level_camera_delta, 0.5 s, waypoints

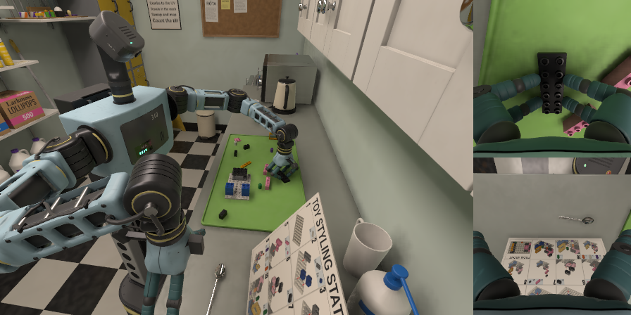R -105 414 223, 0 100 0, 12 0 99, 112, tips 19 -95 113, 19 94 113, -19 94 113, -19 -94 113. L 199 635 801, 0 100 0, -92 0 -38, 26, tips 19 21 110, 19 -22 110, -19 -21 110, -19 22 110. Base. Camera 636, 0 55 83, 100 0 0

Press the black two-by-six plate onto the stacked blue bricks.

R500500500i500500500m500500500r500500500 L500497500500500500479t500493496i500509495m500509495r500491495 B500500500
